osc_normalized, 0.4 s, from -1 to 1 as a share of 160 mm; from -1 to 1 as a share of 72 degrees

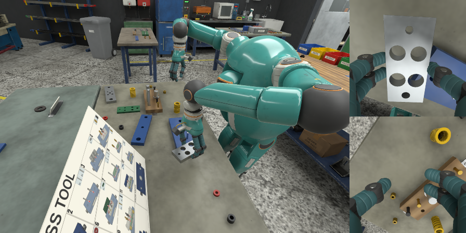R 344 -180 169, 0 0 -100, 71 71 0, 45, tips 0 -32 146, 12 31 147, -12 30 146. L 391 273 75, -1 0 -100, 42 -91 0, 50, tips 0 33 145, 12 -34 146, -12 -34 146. Base. Camera 552 735 553, -17 -80 -57, -98 19 3

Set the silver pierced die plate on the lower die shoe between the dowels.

[0.000, 0.000, 0.000, 0.000, 0.000, 0.000, 0.29, 0.000, 0.000, 0.000, 0.000, 0.000, 0.000, 0.000, 0.000, 0.000, -0.171, -0.278, 0.127, 0.000, 0.000, 0.353, 0.45, 0.000, 0.000, 0.000, 0.000, 0.000, 0.000, 0.000, 0.000, 0.000, 0.000, 0.000, 0.000]
